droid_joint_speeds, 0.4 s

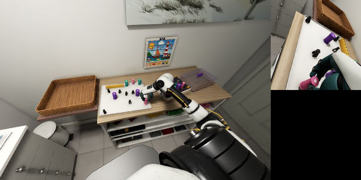R joints 3 49 113 73 -76 -34, 418 -329 69, 0 0 -100, 61 79 0, 14, tips 16 31 124, 24 61 125, 6 59 126, -10 40 61, -21 40 55. Torso joints 397. Base. Head -29 46. Camera 67 -44 640, 60 -33 -73, -48 -88 0

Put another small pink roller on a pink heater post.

[0.10, 0.52, -0.14, 0.30, 0.25, 0.34, 1.00, 0.000, 0.000, 0.000, 0.000, 0.000, 0.000, 0.000, 0.000, 0.000, 0.000, 0.001, -0.007, -0.001, 0.002, -0.006, 0.000, 0.000, 0.000, 0.000, 0.00, 0.00]
